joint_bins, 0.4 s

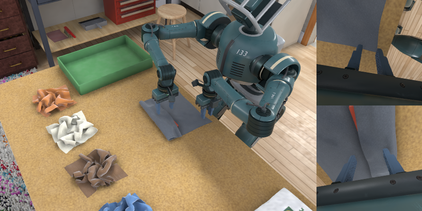R joints 91 22 -92 99 -89 89 -13, 431 -42 48, 0 -1 -100, 100 0 0, 59. L joints 96 33 -97 134 -89 84 11, 285 83 47, 0 0 -100, -100 0 0, 30. Torso joints 266. Base. Camera 960 788 999, -37 -62 -69, -86 51 1

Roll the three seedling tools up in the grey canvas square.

130 129 130 129 131 131 128 138 128 128 128 128 128 128 128 70 128 128 128 128
